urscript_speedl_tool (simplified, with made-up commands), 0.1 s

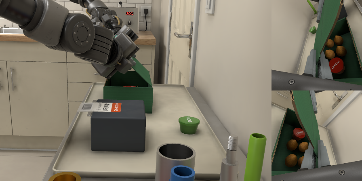R -13 163 847, 35 36 86, 69 -72 2, 7. L -13 164 988, 36 35 -86, -70 72 0, 6. Base. Camera 1147, 1 27 96, 100 -3 0

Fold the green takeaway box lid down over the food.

right: speedl(in_tool([0.000, 0.000, 0.000, -0.01, -0.02, -0.03]), a=5)
right: rq_move(242)
left: speedl(in_tool([-0.001, 0.004, -0.003, 0.03, -0.04, 0.02]), a=5)
left: rq_move(245)
set_base([0.000, 0.000, 0.00])
